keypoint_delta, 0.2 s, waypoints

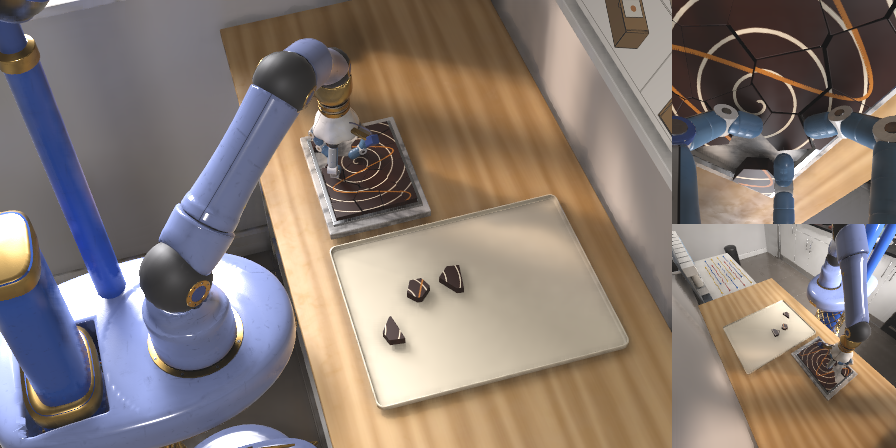R -115 1555 1449, -1 100 1, -94 -1 -35, 37, tips 0 -28 133, 23 13 133, -22 12 133. Base. Camera 2428, -6 77 64, 100 8 0

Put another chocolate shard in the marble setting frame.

R500500500505500502495500498t500498500i502502500m497502500 B500500500
